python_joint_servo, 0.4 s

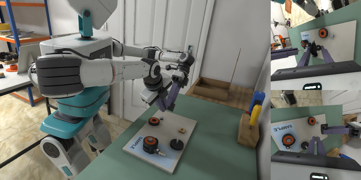R joints 113 41 -110 115 -76 46 -76, 451 -27 974, 20 51 -83, 50 68 54, 9. L joints 76 40 -71 88 112 -81 32, 469 77 934, -18 -59 -78, 17 77 -62, 46. Torso joints 323. Base. Camera 519 -706 1372, -26 87 -43, 95 30 4
right.servo_j([1.981, 0.714, -1.913, 2.003, -1.320, 0.804, -1.335])
right.gripper.move(0.009)
left.servo_j([1.318, 0.703, -1.234, 1.540, 1.958, -1.408, 0.556])
left.gripper.move(0.046)
torso.move(0.323)
base.move(0.000, 0.000, 0.000)

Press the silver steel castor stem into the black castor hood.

right.servo_j([1.940, 0.956, -1.902, 2.207, -1.386, 0.648, -1.363])
right.gripper.move(0.000)
left.servo_j([1.252, 0.571, -1.204, 1.457, 1.984, -1.363, 0.440])
left.gripper.move(0.036)
